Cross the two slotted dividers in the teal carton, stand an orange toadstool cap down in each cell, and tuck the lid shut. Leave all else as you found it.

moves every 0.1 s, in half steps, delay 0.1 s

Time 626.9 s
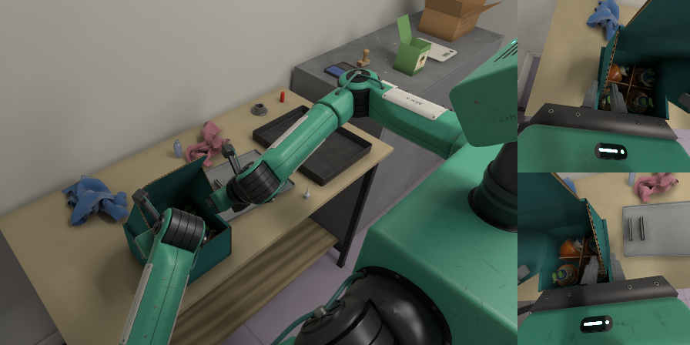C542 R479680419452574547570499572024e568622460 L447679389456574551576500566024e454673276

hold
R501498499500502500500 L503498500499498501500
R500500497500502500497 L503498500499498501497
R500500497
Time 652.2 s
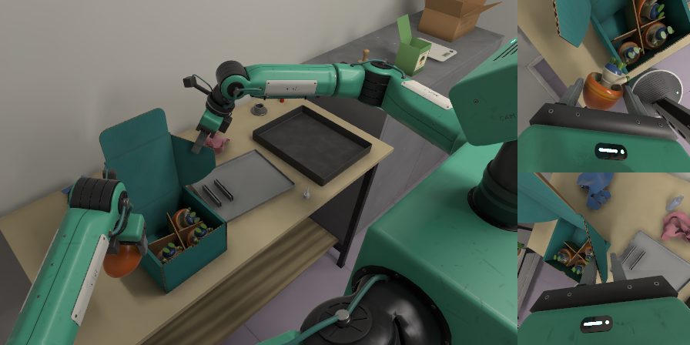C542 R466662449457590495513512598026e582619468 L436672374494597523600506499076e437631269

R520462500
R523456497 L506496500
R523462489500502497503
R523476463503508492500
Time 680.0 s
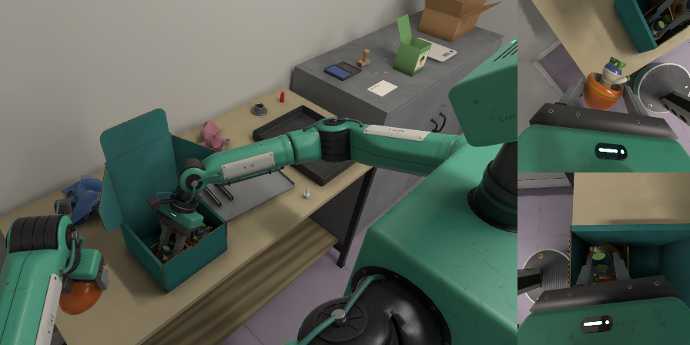C542 R451706395472587459418501558034e556645442 L421672354494597524600506499076e443624249

R503496500500500500505
hold
hold
R504498499
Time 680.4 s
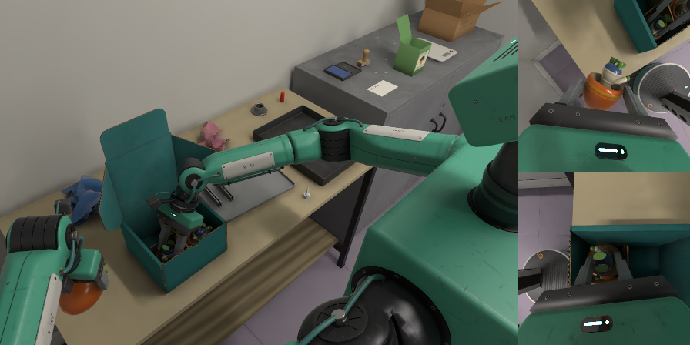C542 R451706395472587459418501558039e556645442 L421672354494597524600506499076e443624249

hold
hold
hold
hold
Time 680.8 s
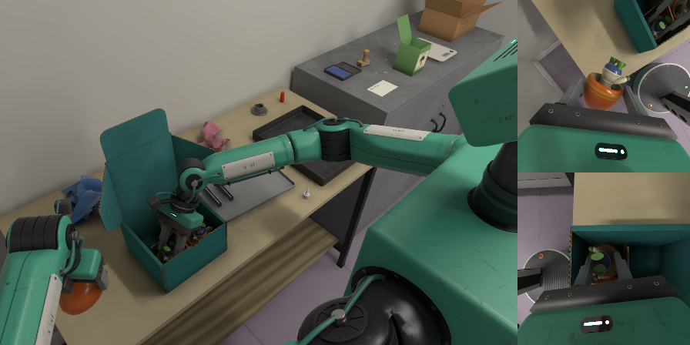C542 R451706395472587459418501558039e556645442 L421672354494597524600506499076e443624249

hold
hold
hold
R503498500
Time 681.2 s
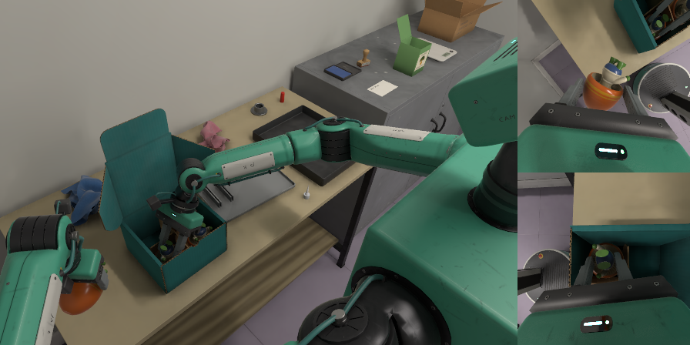C542 R451706395472587459418501558039e556645442 L421672354494597524600506499076e443624249

hold
hold
hold
hold
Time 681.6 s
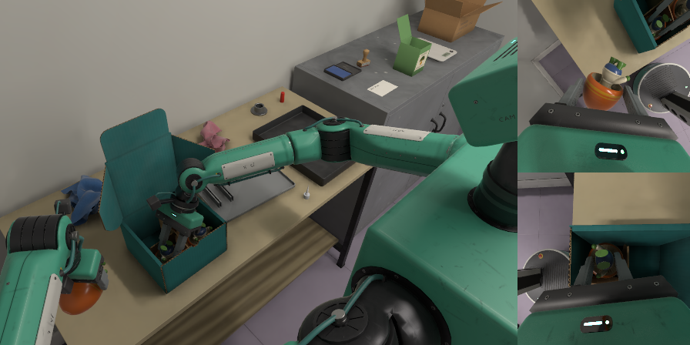C542 R451706395472587459418501558039e556645442 L421672354494597524600506499076e443624249

hold
hold
hold
hold
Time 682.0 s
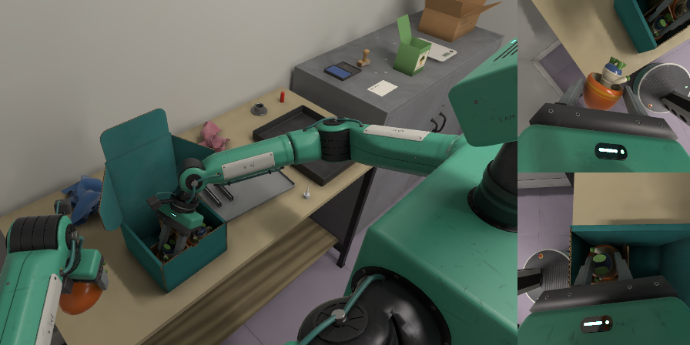C542 R451706395472587459418501558039e556645442 L421672354494597524600506499076e443624249

hold
hold
hold
hold
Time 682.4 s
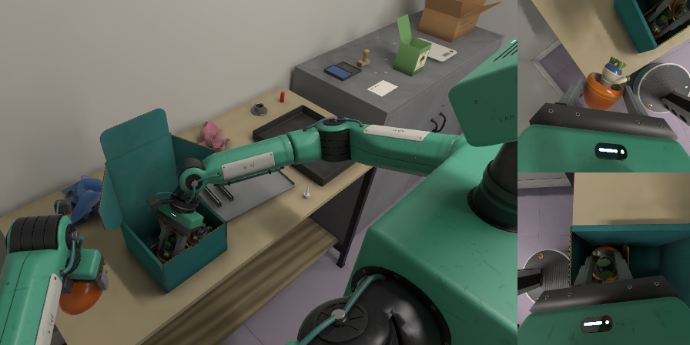C542 R451706395472587459418501558039e556645442 L421672354494597524600506499076e443624249

hold
R503498500500500500496
hold
R503498500501500501496
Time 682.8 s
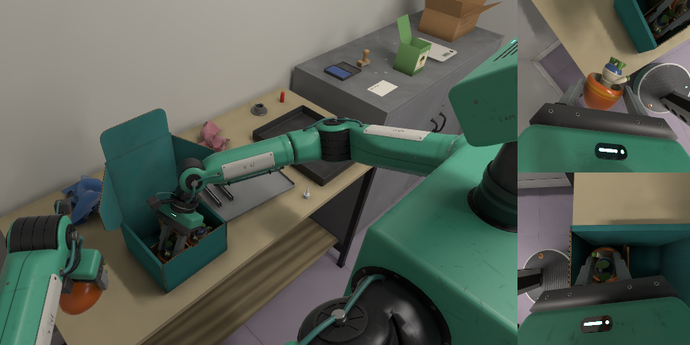C542 R451706395472587459418501558035e556645442 L421672354494597524600506499076e443624249

hold
R503496500499502501496
hold
R503498500500500500496
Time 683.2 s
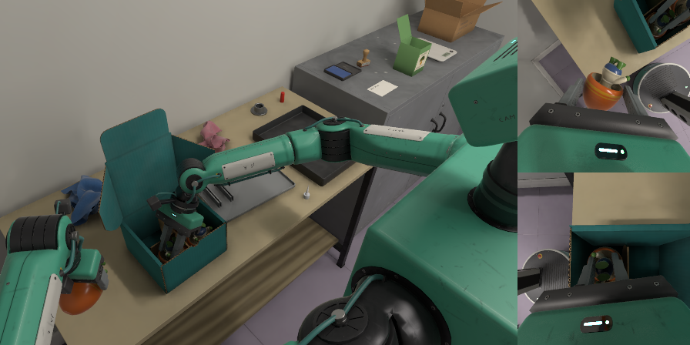C542 R451706395471586459419500558030e557645443 L421672354494597524600506499076e443624249

R503498500500498500505
R504496499500500500500
hold
R503498500
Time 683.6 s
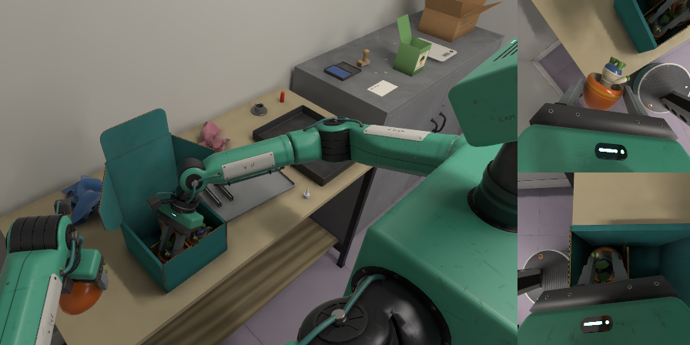C542 R451706395471587459419501558030e557645443 L421672354494597524600506499076e443624249

hold
R503494500
R503492500501500499500
R501494501504500499500
R499498501507500496500
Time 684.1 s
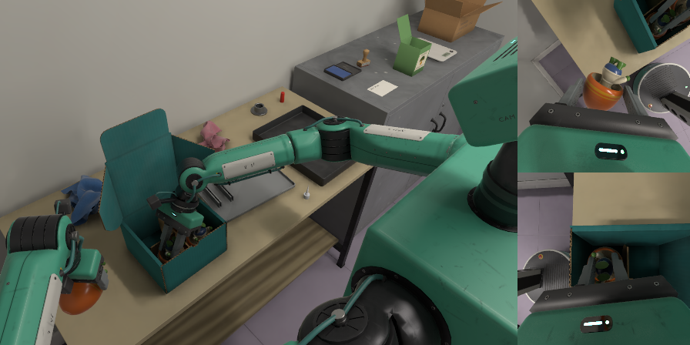C542 R451705395472587460419501558030e556644442 L421672354494597524600506499076e443624249

R499498501507498496500
R499498501506498494500
R500498503506500494500
R501500501507500496500
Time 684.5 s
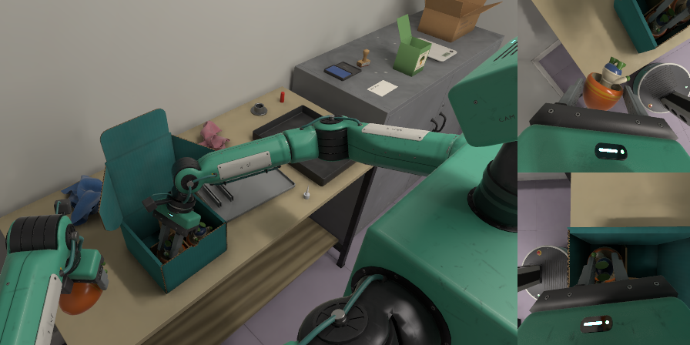C542 R450706396476590464418501557030e553642440 L421672354494597524600506499076e443624249

R503502500
hold
R503500500
R503500500500500500510
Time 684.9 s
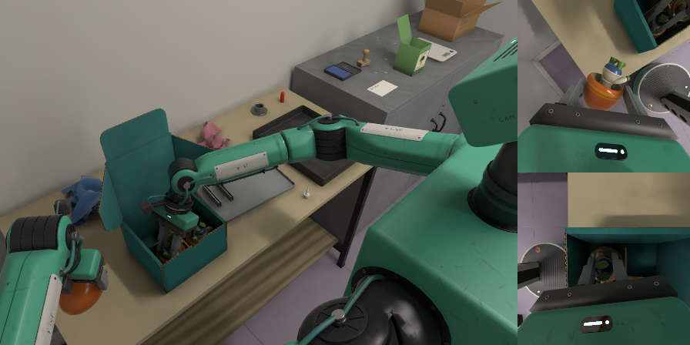C542 R450706396477591466418501557030e552642440 L421672354494597524600506499076e443624249

R503498500500500500504
hold
hold
R504498499500500500505
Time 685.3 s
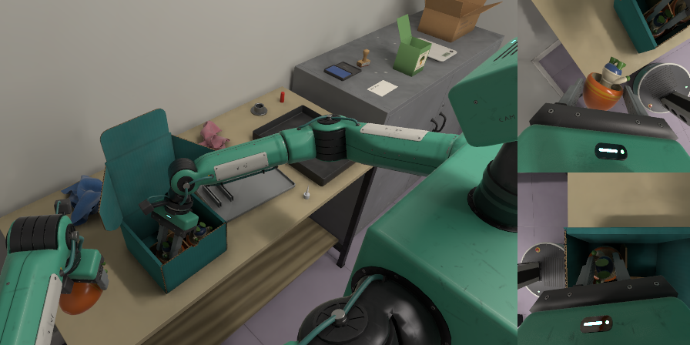C542 R450706396477591466418501557034e552642439 L421672354494597524600506499076e443624249

hold
R503498500
hold
hold
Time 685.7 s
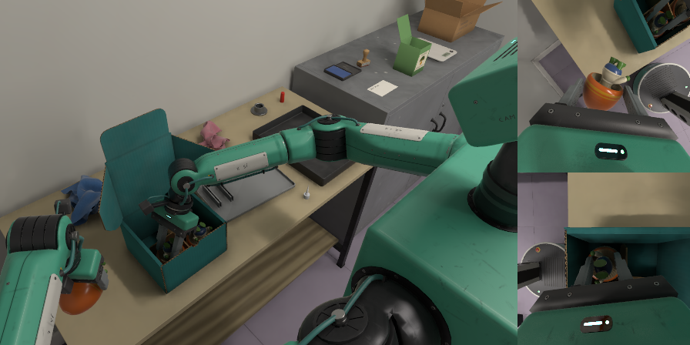C542 R450706396477591466418501557039e552642439 L421672354494597524600506499076e443624249

hold
hold
hold
hold
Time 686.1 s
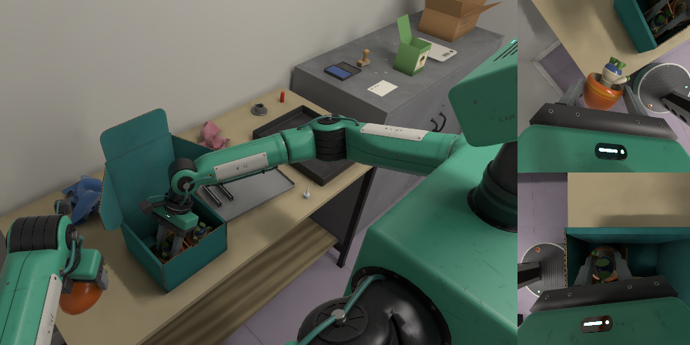C542 R450706396477591466418501557039e552642439 L421672354494597524600506499076e443624249

hold
hold
hold
hold
